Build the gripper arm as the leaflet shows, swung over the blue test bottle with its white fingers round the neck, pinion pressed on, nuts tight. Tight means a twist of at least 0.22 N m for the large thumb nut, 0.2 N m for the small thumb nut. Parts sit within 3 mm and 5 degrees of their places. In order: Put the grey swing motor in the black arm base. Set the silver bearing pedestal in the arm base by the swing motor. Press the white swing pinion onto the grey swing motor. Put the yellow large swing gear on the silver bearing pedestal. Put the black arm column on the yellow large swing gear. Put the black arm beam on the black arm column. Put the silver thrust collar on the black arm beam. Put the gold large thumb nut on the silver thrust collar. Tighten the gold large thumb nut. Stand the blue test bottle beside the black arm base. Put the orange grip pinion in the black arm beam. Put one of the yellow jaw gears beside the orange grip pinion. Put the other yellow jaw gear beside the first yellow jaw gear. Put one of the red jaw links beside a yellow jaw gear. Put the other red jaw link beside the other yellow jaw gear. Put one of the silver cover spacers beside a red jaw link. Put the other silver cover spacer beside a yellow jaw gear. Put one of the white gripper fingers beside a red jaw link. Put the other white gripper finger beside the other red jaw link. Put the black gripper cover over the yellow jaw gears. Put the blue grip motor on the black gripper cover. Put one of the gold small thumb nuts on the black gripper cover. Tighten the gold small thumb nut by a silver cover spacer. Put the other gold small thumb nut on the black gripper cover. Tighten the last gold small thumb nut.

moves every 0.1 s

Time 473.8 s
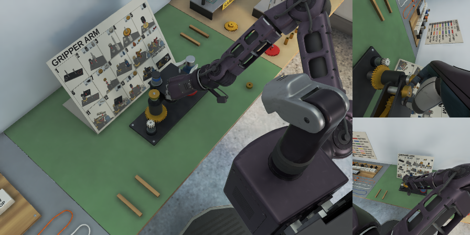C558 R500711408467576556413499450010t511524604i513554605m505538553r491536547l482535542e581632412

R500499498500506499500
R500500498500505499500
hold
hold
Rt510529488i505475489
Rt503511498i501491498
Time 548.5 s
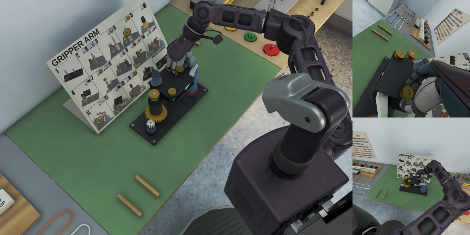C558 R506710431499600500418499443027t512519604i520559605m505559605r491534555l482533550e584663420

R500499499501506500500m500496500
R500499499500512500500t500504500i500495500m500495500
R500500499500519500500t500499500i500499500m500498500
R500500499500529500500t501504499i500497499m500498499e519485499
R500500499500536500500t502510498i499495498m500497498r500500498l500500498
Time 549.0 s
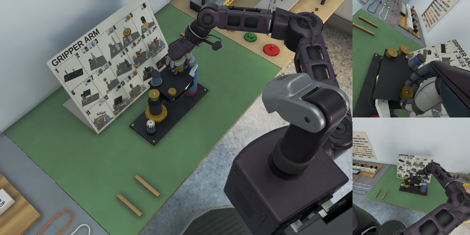C558 R506710432500600500405500469021t512521604i520556606m505555605r491534555l482533550e589660420

R500499498500539500500t502514497i499493498m500495498e511470496
R499499498500539500500r500500497
R499499498500539500500i499492498m500494498l501500498
R499499498500539500500r500500498e495483496
R499499499500540500500r500500498l501500498
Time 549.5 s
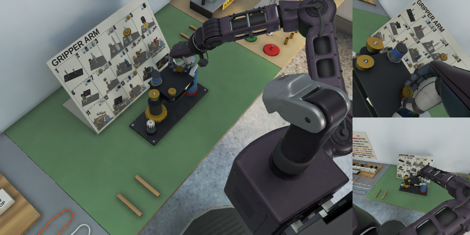C558 R506710431501600501408500539018t511523604i521554605m505554605r491534552l483533547e591646418

R500499499500543500500t504512497r500500498l500500498
R499499499500547500500
R499499499500548500500r500500498l500500498e467494496
R499499498500548500500e459485490
R499499498500549499500e450473481
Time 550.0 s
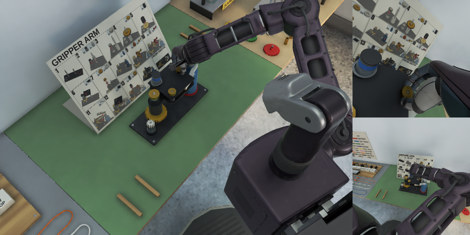C558 R506710431500600500467500594018t512523604i521554605m505554605r492533549l482533544e577642416

R499499499500549499500t503513496i498493498r500501498l500501499e446470473
R499499499501543499500e455483477
R499498499501535499500e467495484
R499499499500521499500
hold
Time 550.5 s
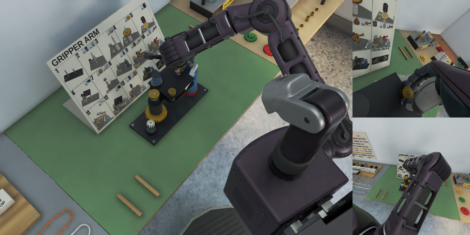C558 R506710431500600500534500594018t511523604i520554605m505554605r492534548l482534543e557634406

Rt505514496r500501499l500501500
hold
Rt504511498i499495499m500497499r500501500
R499499499499497500500t501504500i500498500m500499500r500500501
R499499499499492500500t499499500i500501500m500501500r500499501l500499500
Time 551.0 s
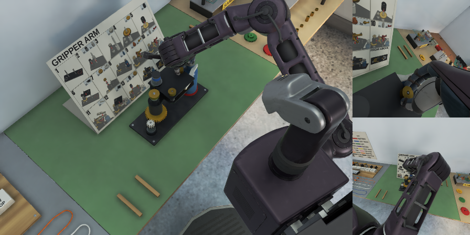C558 R506710431501600500533500594019t512522605i520554606m505554605r492535547l482535543e558634406

R499499499500482500500t499497500i500503500m500503500r500499500e512494502
R499499498500472500500i500503500m500503500
R500500498499460500500e534500513
R500500498499451500500i500502500m500502500r500500501l501500501e549516523
R501500499500447501500t501500500l501498502
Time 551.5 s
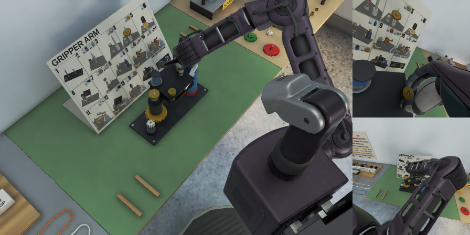C558 R505710431501600500475500597025t511519605i520558606m505558605r492534548l482534543e572634412

R501500500500447501500r500500504l501499504
R500499499500450500500i500501500m500501500e538516510
R499499498500453500500t501500500l500500503
R500500499500456501500r500500502
R499500500500460501500e515524507
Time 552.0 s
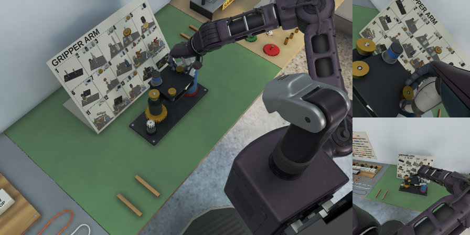C558 R506710431501600501409501541027t512519605i520559606m505559605r492534552l482533548e589642417

R499499500499461501500r500500502l500500501e514538509
R500500500499460500500l500500501
R500500500500457500500r500500502l500500501
R499500499500457501500l500500502
R499500498500460501500
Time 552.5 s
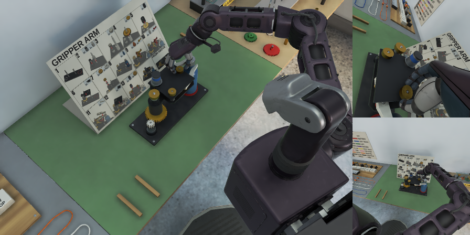C558 R506710432500600500406500467027t512519605i520559606m505559605r492534555l482533549e589660420

R500499498500470501500r500500501
R500499498500485500500
hold
hold
hold
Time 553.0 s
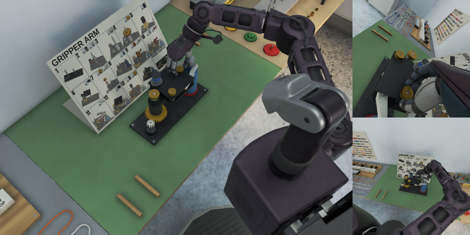C558 R506710431499600500418499443027t512519605i520559606m505559605r492534555l482533550e584664420

R499500499501503500500t500506500i500494500m500495500
R499500499501506500500
R500499499500512500500i500494500m500495500
R500499499500519500500t500500499i500499499e514490500
R500500499500529500500t501506498i499495498m500498499l501500499
